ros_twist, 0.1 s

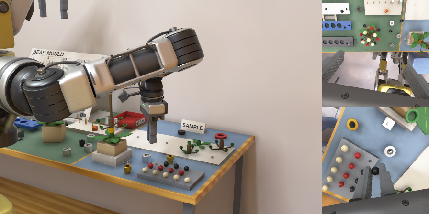R 455 -119 88, 0 0 -100, 52 85 0, 14. L 400 280 442, 0 0 -100, 0 -100 0, 110. Base. Camera -400 -930 527, 71 65 -28, 67 -74 0

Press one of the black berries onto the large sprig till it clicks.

right_twist: {linear: {x: 0.005, y: 0.196, z: 0.117}, angular: {x: 0.00, y: 0.00, z: 0.00}}
right_gripper: {position: 0.012}
left_twist: {linear: {x: 0.000, y: 0.000, z: 0.000}, angular: {x: 0.00, y: 0.00, z: 0.00}}
left_gripper: {position: 0.110}
cmd_vel: {linear: {x: 0.000, y: 0.000}, angular: {z: 0.00}}
